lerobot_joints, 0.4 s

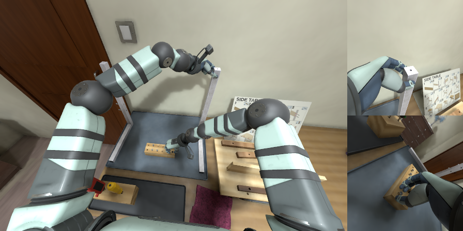R joints 109 4 32 99 -6 -7 -81, 424 46 61, 0 1 -100, 2 100 1, 18, tips 13 24 105, 20 53 105, 5 55 105, -8 34 56. L joints 110 11 94 67 42 -1 -7, 622 -127 446, -1 -82 -57, -100 2 -1, 21, tips 13 -22 104, 19 -55 105, 5 -55 105, -8 -36 47. Torso joints 708. Base. Head 6 48. Camera 132 7 700, 67 6 -74, 10 -100 0
{"right_j1.pos": 108.8, "right_j2.pos": 3.6, "right_j3.pos": 31.9, "right_j4.pos": 98.8, "right_j5.pos": -6.2, "right_j6.pos": -7.1, "right_j7.pos": -81.3, "right_grip.pos": 22, "right_thumb_x.pos": 12.7, "right_thumb_y.pos": 23.5, "right_thumb_z.pos": 104.6, "right_index_x.pos": 19.8, "right_index_y.pos": 52.7, "right_index_z.pos": 104.9, "right_middle_x.pos": 5.2, "right_middle_y.pos": 54.6, "right_middle_z.pos": 105.0, "right_ring_x.pos": -8.2, "right_ring_y.pos": 33.8, "right_ring_z.pos": 55.7, "left_j1.pos": 110.2, "left_j2.pos": 11.1, "left_j3.pos": 94.0, "left_j4.pos": 67.0, "left_j5.pos": 42.3, "left_j6.pos": -1.4, "left_j7.pos": -6.8, "left_grip.pos": 26, "left_thumb_x.pos": 12.6, "left_thumb_y.pos": -21.8, "left_thumb_z.pos": 104.1, "left_index_x.pos": 19.1, "left_index_y.pos": -55.0, "left_index_z.pos": 105.4, "left_middle_x.pos": 4.7, "left_middle_y.pos": -55.0, "left_middle_z.pos": 105.0, "left_ring_x.pos": -8.4, "left_ring_y.pos": -35.8, "left_ring_z.pos": 47.2, "t1.pos": 708.1, "forward.pos": 0.0, "left.pos": 0.0, "turn_left.pos": 0.0, "pan.pos": 5.5, "tilt.pos": 47.8}

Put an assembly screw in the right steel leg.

{"right_j1.pos": 109.2, "right_j2.pos": 4.0, "right_j3.pos": 31.5, "right_j4.pos": 99.7, "right_j5.pos": -6.0, "right_j6.pos": -7.0, "right_j7.pos": -81.4, "right_grip.pos": 13, "right_thumb_x.pos": 12.5, "right_thumb_y.pos": 24.7, "right_thumb_z.pos": 104.3, "right_index_x.pos": 20.0, "right_index_y.pos": 47.5, "right_index_z.pos": 105.4, "right_middle_x.pos": 5.2, "right_middle_y.pos": 47.1, "right_middle_z.pos": 105.1, "right_ring_x.pos": -8.2, "right_ring_y.pos": 33.8, "right_ring_z.pos": 55.8, "left_j1.pos": 110.2, "left_j2.pos": 11.0, "left_j3.pos": 93.9, "left_j4.pos": 66.7, "left_j5.pos": 42.3, "left_j6.pos": -1.7, "left_j7.pos": -7.0, "left_grip.pos": 7, "left_thumb_x.pos": 14.8, "left_thumb_y.pos": -41.9, "left_thumb_z.pos": 97.4, "left_index_x.pos": 17.9, "left_index_y.pos": -43.9, "left_index_z.pos": 102.2, "left_middle_x.pos": 4.4, "left_middle_y.pos": -44.8, "left_middle_z.pos": 101.1, "left_ring_x.pos": -8.4, "left_ring_y.pos": -35.9, "left_ring_z.pos": 47.3, "t1.pos": 707.7, "forward.pos": 0.1, "left.pos": 0.1, "turn_left.pos": 0.0, "pan.pos": 5.5, "tilt.pos": 47.8}
